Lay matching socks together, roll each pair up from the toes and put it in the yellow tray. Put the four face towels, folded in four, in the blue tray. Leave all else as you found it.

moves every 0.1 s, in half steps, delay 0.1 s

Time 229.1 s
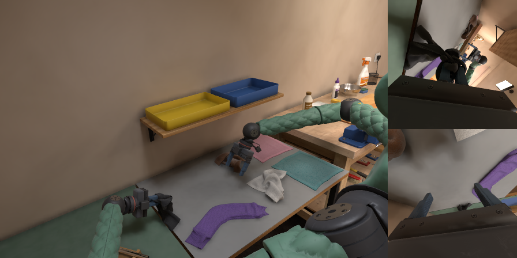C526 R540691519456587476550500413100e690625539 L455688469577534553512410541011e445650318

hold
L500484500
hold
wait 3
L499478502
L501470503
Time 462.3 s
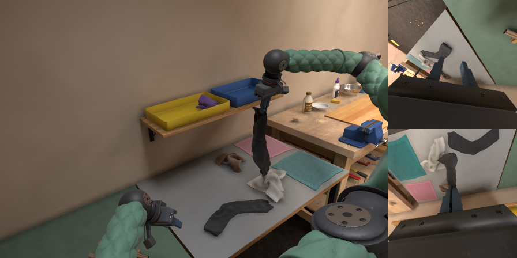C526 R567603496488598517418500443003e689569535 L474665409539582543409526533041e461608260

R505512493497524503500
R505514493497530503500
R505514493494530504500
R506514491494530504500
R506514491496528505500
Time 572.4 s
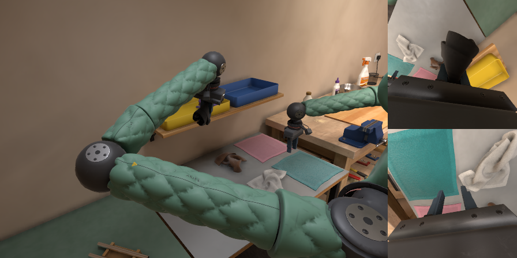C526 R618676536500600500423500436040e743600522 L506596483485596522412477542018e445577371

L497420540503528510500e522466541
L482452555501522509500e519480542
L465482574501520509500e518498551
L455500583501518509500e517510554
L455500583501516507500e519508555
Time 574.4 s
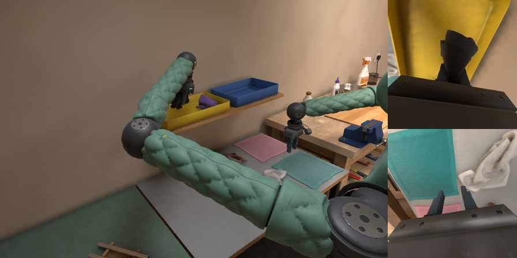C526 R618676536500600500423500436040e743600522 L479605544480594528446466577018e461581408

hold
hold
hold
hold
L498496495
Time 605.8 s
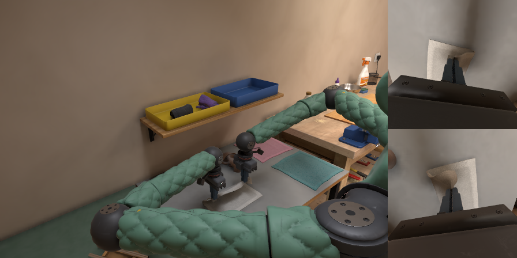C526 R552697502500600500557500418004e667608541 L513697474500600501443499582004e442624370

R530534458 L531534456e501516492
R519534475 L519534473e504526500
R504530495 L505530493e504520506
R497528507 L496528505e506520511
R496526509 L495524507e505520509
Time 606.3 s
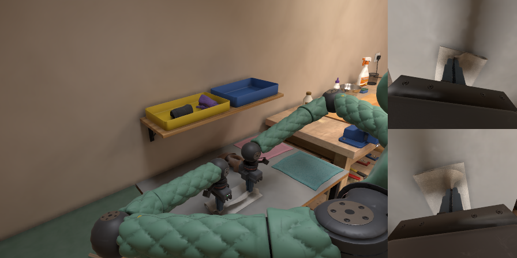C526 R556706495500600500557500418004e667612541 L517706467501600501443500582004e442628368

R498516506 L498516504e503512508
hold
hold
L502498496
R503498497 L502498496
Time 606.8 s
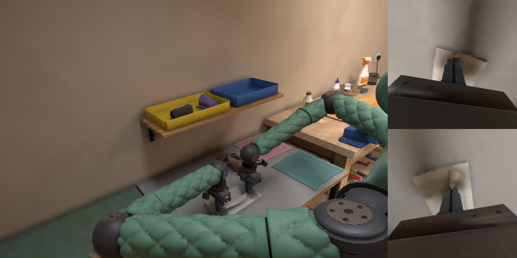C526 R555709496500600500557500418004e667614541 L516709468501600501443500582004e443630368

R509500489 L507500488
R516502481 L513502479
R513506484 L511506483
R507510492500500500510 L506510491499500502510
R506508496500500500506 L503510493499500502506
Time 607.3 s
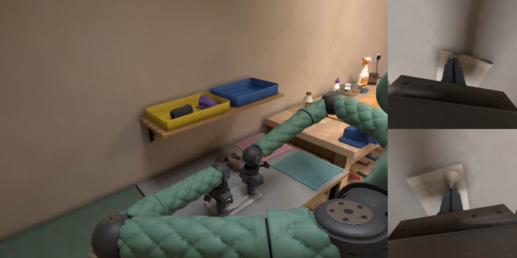C526 R557710494500600500557500418004e667615541 L518710465500600501443500582004e443631367

R506504496500500500514 L506504491500500500510
R506500491 L507498492
R506498490500500500517 L507498492500500500514
R507498492 L507498492
R507500492500500500509 L507498492500500500523
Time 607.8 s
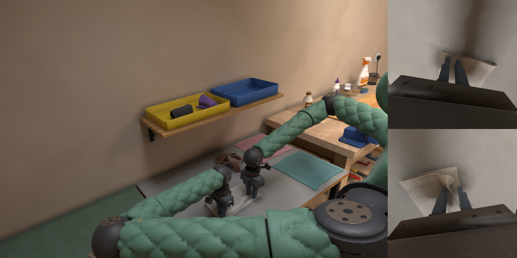C526 R558711492500600500557500418027e668616541 L519711464500600501443499582022e443632366

R507500492 L506498491
R506496491 L506496491
R505482493 L505484493
R504470495500500500504 L504468495500500500504
R503462497 L504460495
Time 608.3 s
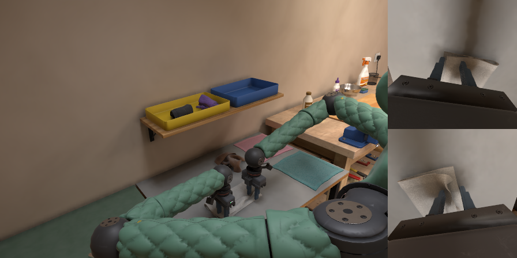C526 R559709491500600500557500418040e668616541 L520709462500600501443499582041e442632365

R504462500500502500500 L502460496499498502500
R508468512500514500500 L484466496499490502500
R512472524500528500503 L466468493500482500500
R513474531500534500500 L459468490501478498500e493484469
R512474533500536500500 L457468489500476500500e491480468
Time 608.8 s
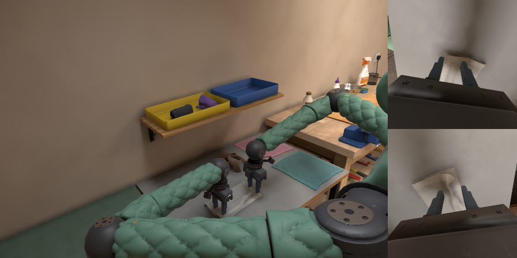C526 R561701494500600500545500411043e672612541 L515701461500600501436499577041e441628362

R512474533500536500500 L457468489500476500500
R513474531500534500500 L459468490500476500500
R515474532500536500500 L457468489500476500500
R513476531500534500503 L459470490500478500500
R510484519500520500500e504490500 L477480493500486500500
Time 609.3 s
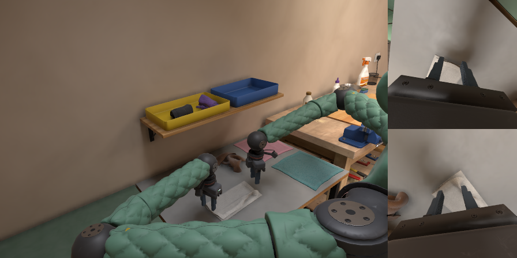C526 R564694503500600500514500401043e680610541 L504693458500600501421500561041e439623351

Re494492500
hold
L502498501
hold
hold
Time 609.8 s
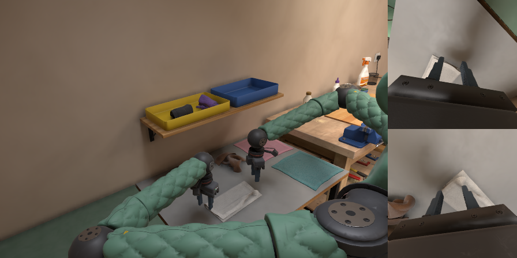C526 R565693505500600500508500400046e682608541 L501691458500600501418500557041e438622349

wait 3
R504498502 L504496502
hold
hold
L503498499
hold
R504496500500502500500 L506498502500498500500
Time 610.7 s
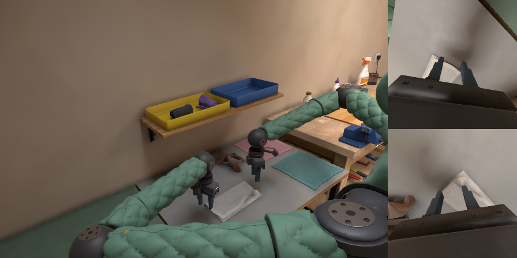C526 R565693505500600500509500400046e682608541 L502691458500600501418500557041e438622349

R523492512500512500500 L524498516500484500500
R542486524500522500500 L543498533500470500500e510510565
R553484530500528500500 L554498542499464502500e512512576
R555484529500528500500 L554498542500462500500e515512575
R555484529500530500500 L554500542500462500500
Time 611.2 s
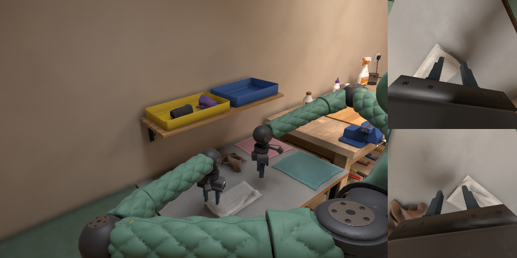C526 R573691510500600500492500400046e691607540 L510691465500600501408500539041e440623359

R553482528500530500500 L553498541500462500500
R550484527500528500500 L551500538500464500500
R551484527500528500500 L553500539501462498500
R551484529500528500500 L553500541501462498500
R551484529501528498500 L553500541500462500500e527514571
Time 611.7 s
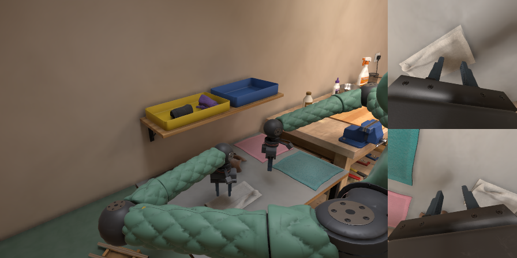C526 R587687518499600500467499406046e708606537 L524692476500600500400500505041e444627376

R544486524501528498500 L554508543498466504500e531514577
R535490521500528500500 L553516545500468506500e537522580
R529492518500528500500 L555524546500470506500e542528582
R529492518500528500500 L553522545498470506500e542522577
R529490518500528500500 L554522548498470506500e547522580
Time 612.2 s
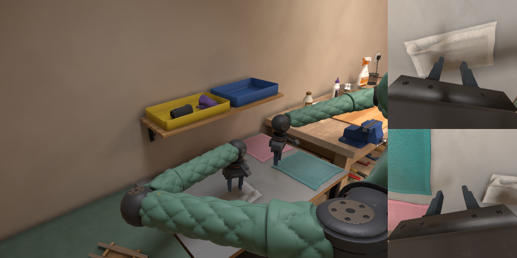C526 R597685524500600500443499417046e721606533 L539696488497600498403496474041e453631396

R531492519500528500500 L557522547500470506500e551526577
R529492518500528500500 L557522547500470506500e553524576
R531492519501528498500 L557522547498470506500
R529492518501528498500 L555520546498470506500
R527492518502528501500e519496490 L554520543500470506500
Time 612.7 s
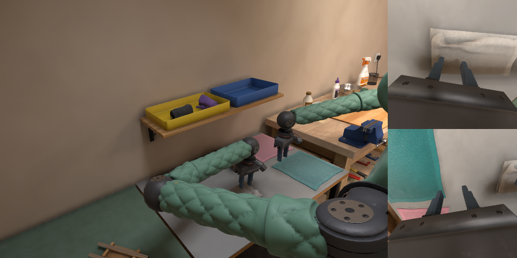C526 R606684530500600500424500435046e729606529 L553703501492600494415490449041e466636415

R518494509502518501500e513498494 L533510526500482504500
Re497502501
L499498497
hold
R501498498
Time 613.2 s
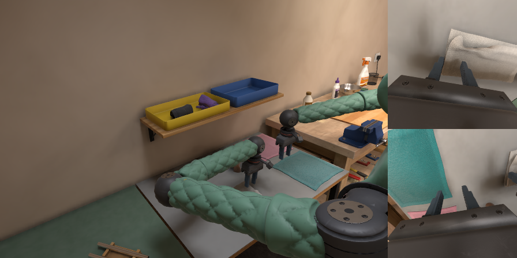C526 R609683532500600500418500443046e733605527 L559705506490599493421488440041e473640423

hold
hold
L497496497
hold
hold
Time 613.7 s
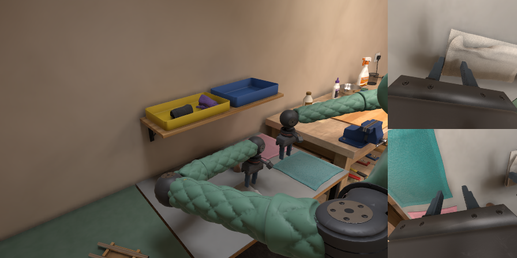C526 R609684532500600500418500443046e733605527 L559705506490599493421488440041e473640423

L501498498
hold
L501504498500500500503
L503512499
L504518500
L504520500
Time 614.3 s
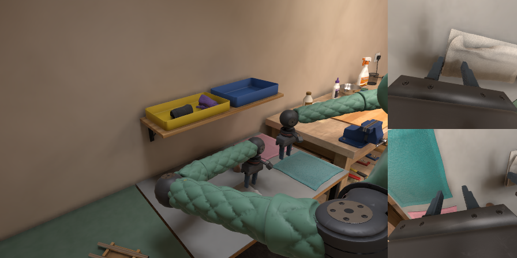C526 R609684532500600500418500443046e733605527 L559707506490599493421488440044e473641423

L504522500
L504522500e512512507
L500516500500500500496e510506506
L496506498499500502500
L498500495498500504492
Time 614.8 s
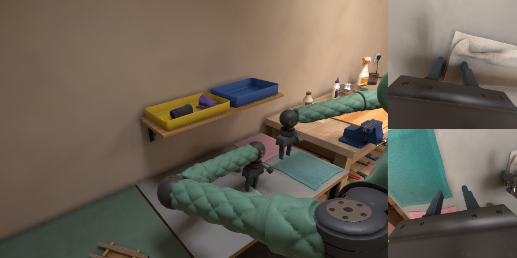C526 R609684532500600500418500443046e733605527 L560713507490599493421488440044e475643424

L496498494498500506500
L496498494496500505495
hold
L498498495498500504496
L496498494498500506500
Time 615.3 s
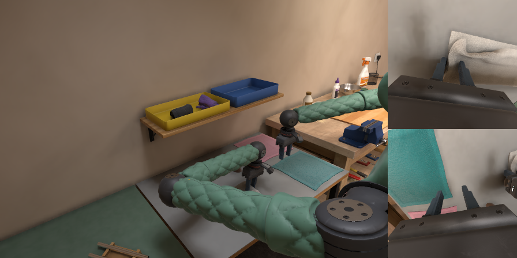C526 R609684532500600500418500443046e733605527 L559713506487599490421483440031e476642425

L496498494496500505495
L494500493
L494500493499500502495
L494498493498500504500
L496498494498500504495
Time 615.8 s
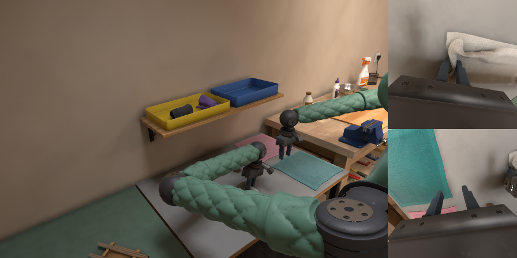C526 R609684532500600500418500443046e733605527 L558713506483598488422479441017e476641426

L494500493
L494498493497500501494
L492498493497500501494
L494498493500500500500
hold
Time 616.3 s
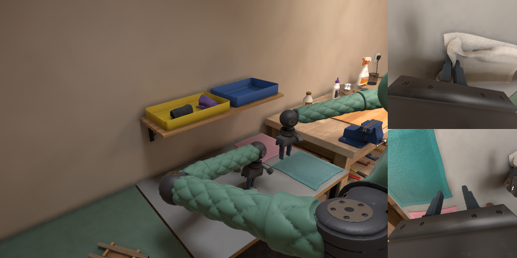C526 R609684532500600500418500443046e733605527 L557713505481597486422477441008e476641426

hold
hold
L496486494504500495500
L493472491509500489500
L489464489510500487500
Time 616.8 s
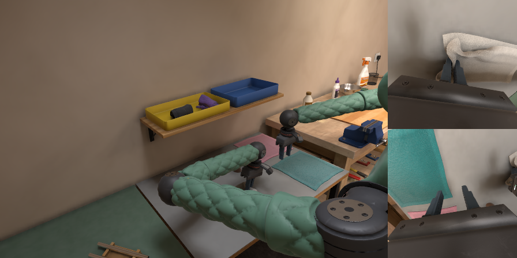C526 R609684532499600500418500443046e733605527 L556712504482598487422478441008e475640425

L491464490510500487500
L493464491510500487500
L490462492510500485500e474496468
L484466487513500484500
L479468483514500482500
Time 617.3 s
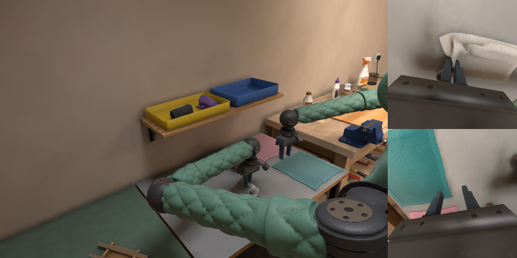C526 R609684532500600500418500443046e733605527 L554703502495600496420494440007e467639416

L476468479515500480500
L476466479515500480500
L477468478515500480500
L476470479514500482500
L474476479514500482500
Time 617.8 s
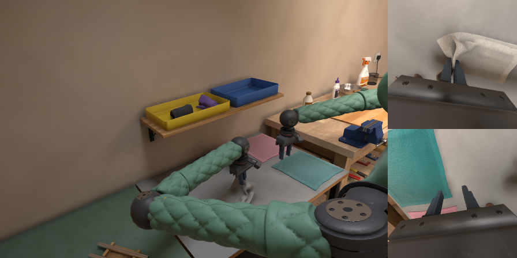C526 R609684532500600500418500443046e733605527 L548695498512599509421515440007e457640399

L471482475514500482500
L469486475514500482500
L471486475514500482500e477512430
L471484475514500482500
L473486476514500482500
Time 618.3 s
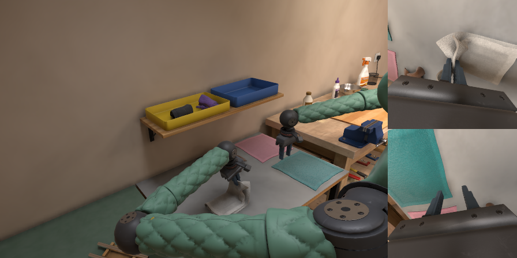C526 R609684532500600500418500443046e733605527 L540690492527594521425535443007e449643380

L483490484509500489500
hold
hold
hold
hold
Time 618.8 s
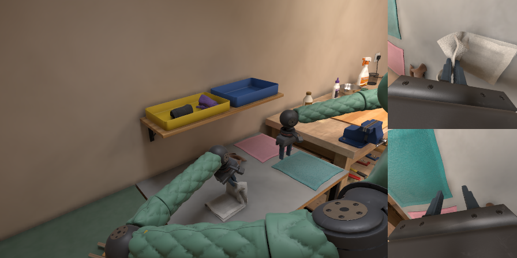C526 R609684532500600500418500443046e733605527 L537689489535590527428544446007e447645371

hold
L498496495
hold
L500498496
L501498498501500498500
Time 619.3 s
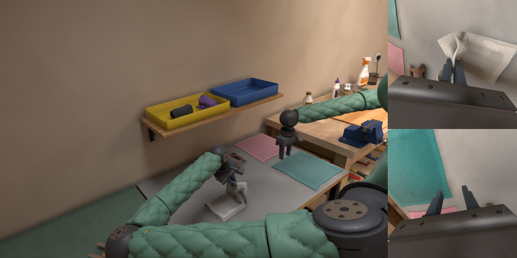C526 R609684532500600500418500443046e733605527 L536689489535590527428544446007e447644370

hold
hold
hold
L486504486507500494500
L473510476512500486500
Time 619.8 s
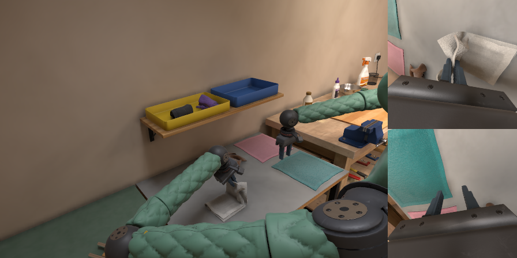C526 R609684532500600500418500443046e733605527 L536689489536589527429545446007e447645370

L466512471514500482500
L468512472514500482500
L469514475514500482500
L469514475514500482500
L469522475514500482500
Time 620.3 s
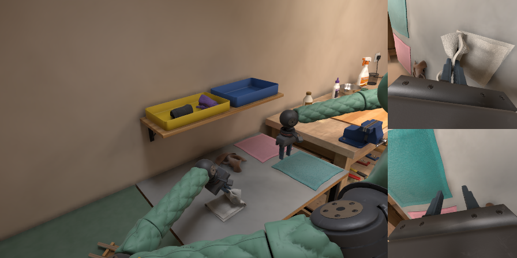C526 R609684532500600500418500443046e733605527 L528693482549579537437561452007e445649351

L467528474514500482500e503518439
L466534471514500482500
L468532472514500482500
L476530479512500486500
L484528487509500489500
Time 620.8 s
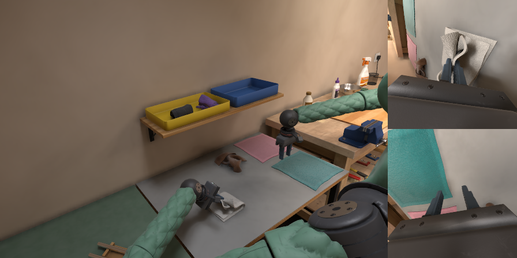C526 R609684532500600500418500443046e733605527 L519701476560566546448576460007e445654333

L489526489508500490500
L489524489508500490500
L494514493
hold
L501498498
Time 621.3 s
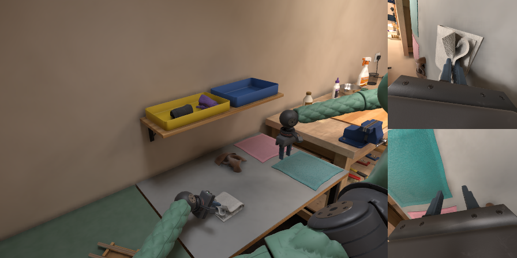C526 R609684532500600500418500443046e733605527 L517707474565558549453581465007e447659326

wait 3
L503496499
hold
hold
L500498500
hold
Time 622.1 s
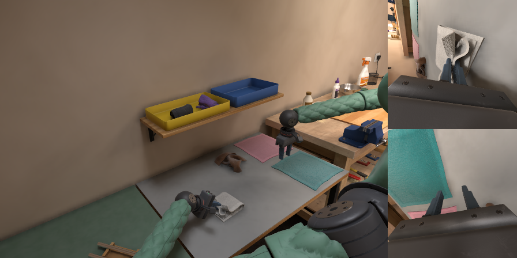C526 R609684532500600500418500443046e733605527 L517707474564559549453581465007e447659326

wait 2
L503496499
L503494499500500500505
L503494499
L503494499500500500511
hold
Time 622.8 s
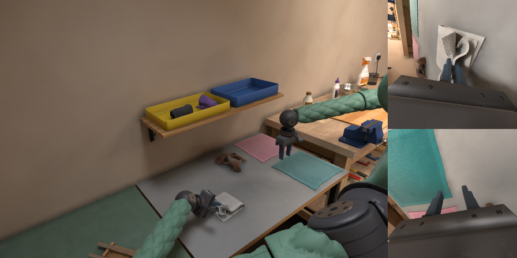C526 R609684532500600500418500443046e733605527 L517707474564559549453581465013e447659327

hold
L494496493
L486496488
L481496484
L481498484
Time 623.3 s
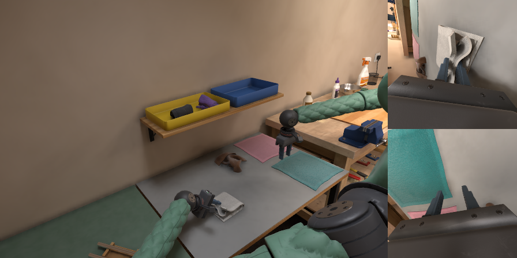C526 R609684532500600500418500443046e733605527 L516706473564559549453581465018e447658325

L483498484
L483498484
L481498484
L481496484499500502503
L484486485493500508500e490476504
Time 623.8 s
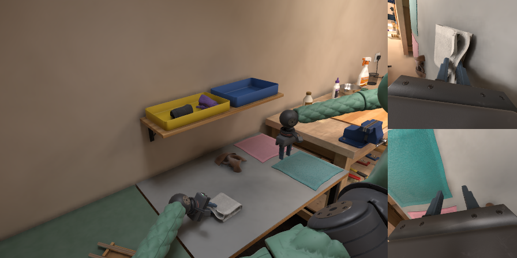C526 R609684532500600500418500443046e733605527 L511706470564559549453581465018e447656320

L486474486486500518505e484464517
L486466488482500523500e484462524
L486468486481500525500
L486468488481500525500
L486470486484500524500
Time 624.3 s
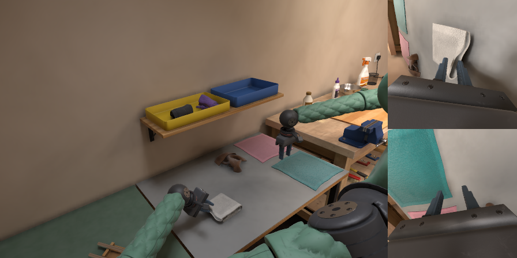C526 R609684532500600500418500443046e733605527 L506701466554573542442568456023e444647322

L490480492490500515500
L495490496496500505503
L501496498
hold
hold
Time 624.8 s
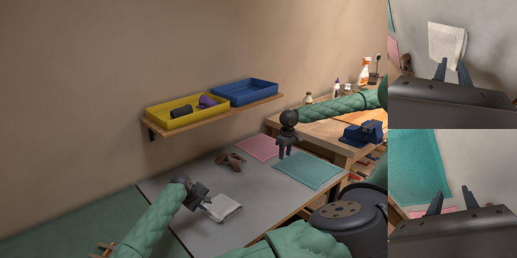C526 R609684532500600500418500443046e733605527 L504697465546582535435558451026e442643324

hold
R468502478497498501503
R433508458497498503505
R415512448496498505500
R415512448498498506503e413510534
R418510447498496506500e409508532
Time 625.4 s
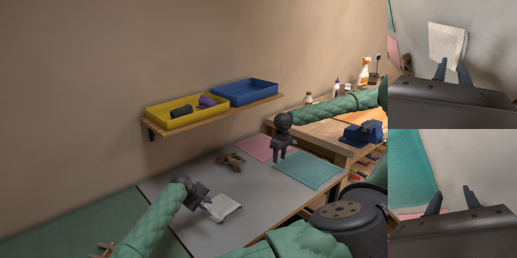C526 R597686526498600498418497442051e723607532 L504697465546582535435558451026e442643325

R418510447498496506503e406508529
R418510447496496505500
R422512449496498505503
R419512450496498505500
R419512450498498506503e403518515
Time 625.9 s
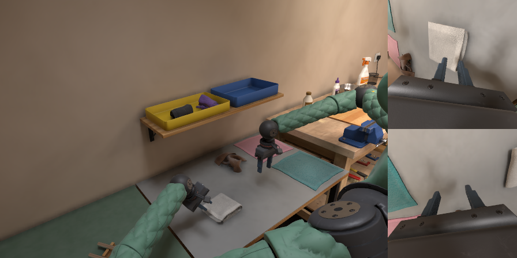C526 R575689512494600495420492440060e700609539 L504697464546582535435558451026e442643324

R418516447497496507500e405520511
R420520448495498507500e406522507
R420524448496498505500
R422524449498498506505
R419524450497498507500
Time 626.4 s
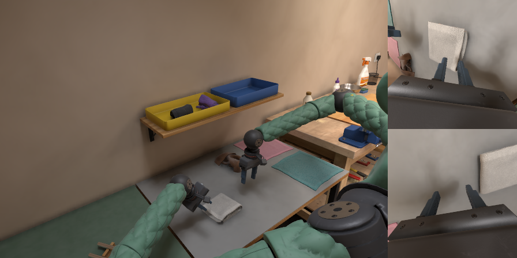C526 R553695499490599492422487439063e676614541 L504697464546581535435558451026e442643324

R419524450495498507500e408530493
R420526448496498505500
R426522453498498506500
R453514468
R486502488498500504503
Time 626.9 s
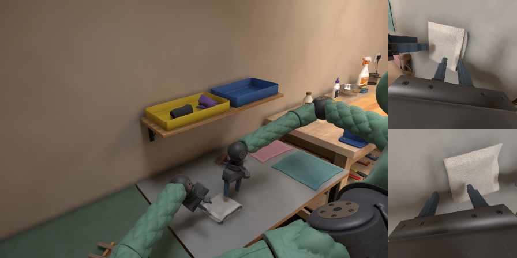C526 R531702486486598488424482438068e653621539 L504697464546581535435558451026e442643324

hold
R506496502
hold
hold
hold
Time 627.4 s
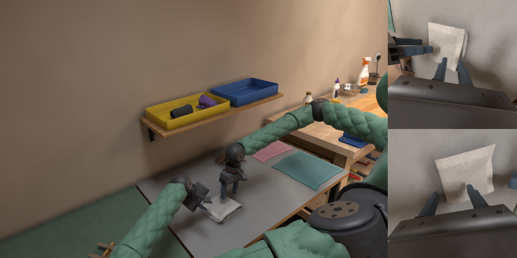C526 R529702485485598488424480438068e652622539 L504697464546581535435558451026e442643324

hold
hold
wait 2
R503508499
R503520499501500498500
R503526499
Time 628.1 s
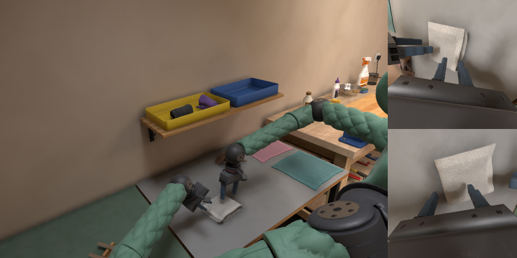C526 R529703485485598488424480438071e652623539 L504697464546581535435558451026e442643324

R503526499e484512496
R503526499e491516496
R503522499500500500494e491518496
R504512500
R506502502499500502489
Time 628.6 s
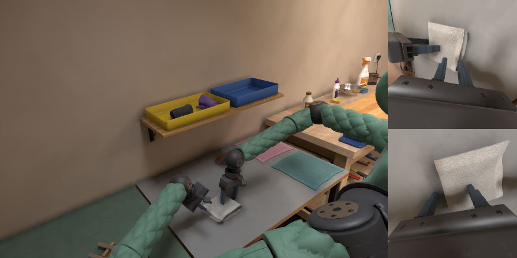C526 R529711485486598488424481438071e650626538 L504697464546581535435558451026e442643324

R507496503498500504500
R507498503498500504495
R507498505
R507498505499500502495
R507498503498500504500
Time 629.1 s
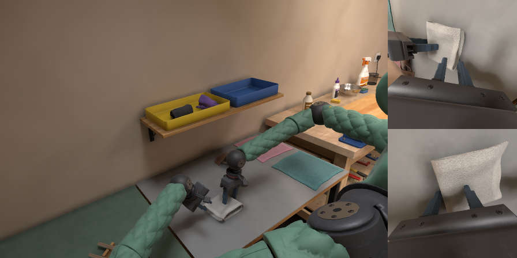C526 R530711485484598487424479438055e653627539 L504697464546581535435558451026e442643324

R506498502
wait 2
R503498499
hold
R503498499498500499496
R503498499497500503500
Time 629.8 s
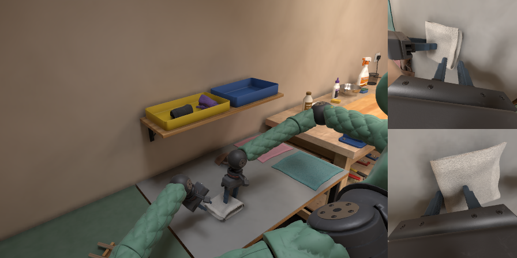C526 R531711486482597486425478438050e655627539 L504697464546581535435558451026e442643324

R501498498496500505496
R499498497496500505500
R497498497496500505496
R500498496495500507500
R500498496495500507496
